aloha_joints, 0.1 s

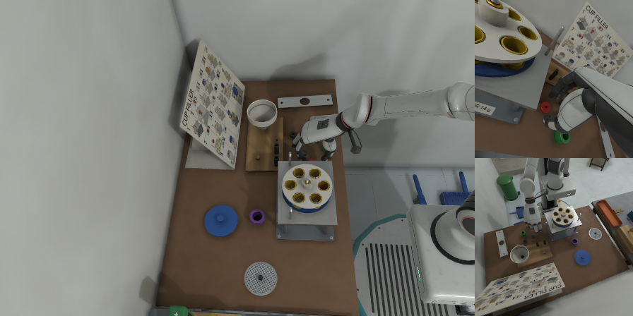R joints 43 7 127 48 28 -88, 491 -277 57, 0 0 -100, 99 -16 0, 51, tips 21 31 177, 33 103 179, 9 103 178, -14 57 93, -31 56 85. Torso joints 376. Base. Camera 596 445 1173, 13 -53 -84, -99 -8 -10
[0.753, 0.122, 2.209, 0.832, 0.492, -1.528, 0.37, 0.021, 0.031, 0.177, 0.033, 0.103, 0.179, 0.009, 0.103, 0.178, -0.014, 0.057, 0.093, -0.031, 0.056, 0.085, 0.376, 0.000, 0.000, 0.000]

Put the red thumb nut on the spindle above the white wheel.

[0.743, 0.160, 2.221, 0.939, 0.449, -1.610, 0.36, 0.021, 0.033, 0.177, 0.033, 0.100, 0.179, 0.009, 0.101, 0.178, -0.014, 0.057, 0.093, -0.030, 0.055, 0.084, 0.376, 0.000, 0.000, 0.000]
